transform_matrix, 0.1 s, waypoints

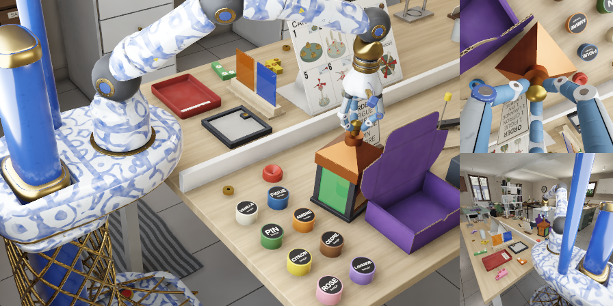R 491 -358 245, 0 0 -100, -44 90 0, 21, tips 0 -19 146, 16 9 145, -16 9 146. Base. Camera -476 -1129 1043, 49 64 -60, 80 -60 2
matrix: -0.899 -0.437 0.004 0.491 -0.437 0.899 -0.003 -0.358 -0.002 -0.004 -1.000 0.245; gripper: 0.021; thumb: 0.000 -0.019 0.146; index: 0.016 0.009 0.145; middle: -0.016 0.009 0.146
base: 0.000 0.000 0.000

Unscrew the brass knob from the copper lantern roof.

matrix: -0.516 -0.857 0.004 0.493 -0.857 0.516 -0.003 -0.356 0.001 -0.005 -1.000 0.245; gripper: 0.007; thumb: 0.000 0.006 0.132; index: -0.013 -0.008 0.125; middle: 0.014 -0.008 0.124
base: 0.001 0.000 0.000
